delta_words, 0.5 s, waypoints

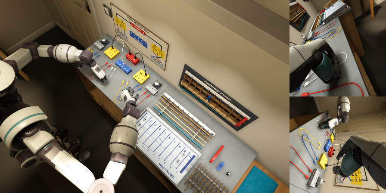R -81 1220 609, 45 66 60, -72 -13 69, 13, tips 21 34 153, 23 83 155, 8 54 93. L -370 1434 835, 1 100 1, -82 0 57, 0, tips 24 -50 133, 28 -65 135, 9 -55 82. Base. Camera 1421, -1 90 43, 100 1 0

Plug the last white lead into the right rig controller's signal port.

R right 0 tipaway 0 open 1t500499500i500500500m500500500 L right 14 up 35 away 14 ccw 8 open 1t502486493i502513493m500499498 B500500500
